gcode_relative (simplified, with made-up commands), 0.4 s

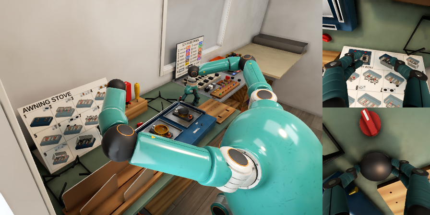R 514 -389 16, 0 -1 -100, -53 -85 1, 68, tips 0 -45 146, 12 40 146, -12 41 146. L 621 204 151, 30 -3 -95, 4 100 -2, 63, tips 0 41 146, 12 -39 147, -12 -39 147. Base. Camera 47 699 752, 44 -71 -55, -83 -56 5

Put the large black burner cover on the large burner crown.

T1 G91 G1 X0.0 Y0.4 Z29.5 A0.0 B0.0 C0.0 S53.4
T2 G91 G1 X-0.6 Y24.4 Z0.6 A0.1 B0.0 C-4.3 S63.8
